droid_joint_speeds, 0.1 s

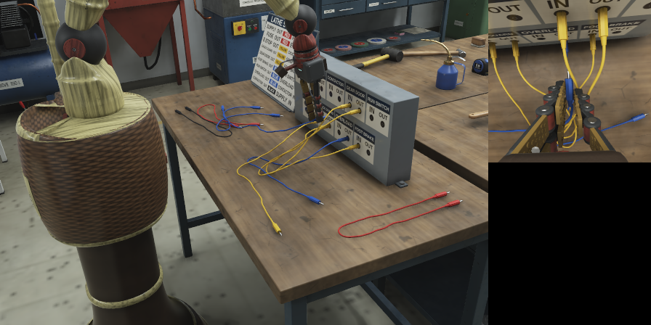R joints 22 20 32 89 11 29 -28, 618 -213 170, 19 2 -98, -5 -100 -3, 11. Torso joints 353. Base. Camera -33 -1325 716, 31 82 -47, 92 -38 -7

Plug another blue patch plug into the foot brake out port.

[0.35, 0.39, 0.03, -0.33, 0.12, -0.02, -0.54, 1.00, 0.000, 0.000, 0.000, 0.00]
